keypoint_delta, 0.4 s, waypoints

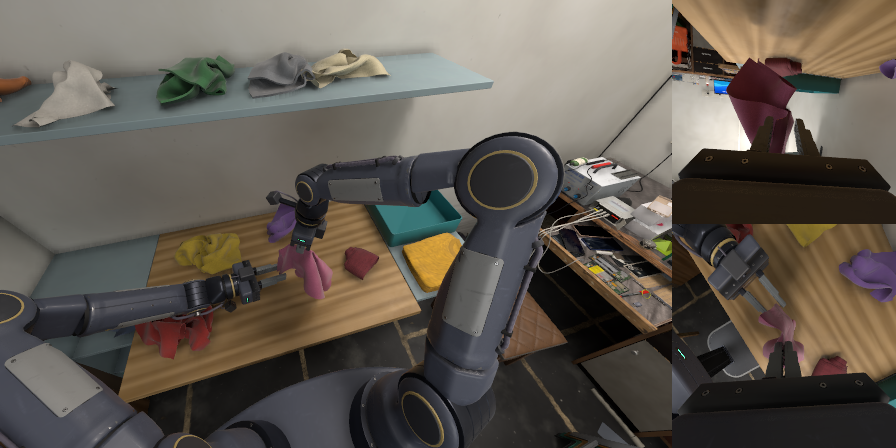R -93 519 397, -25 97 4, 15 0 99, 2. L -166 628 389, 85 24 47, -48 0 88, 30. Base. Camera 1573, 0 73 68, 100 0 0

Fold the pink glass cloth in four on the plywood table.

R500500500501500504499500495 L500499500509501483490501518 B500500500
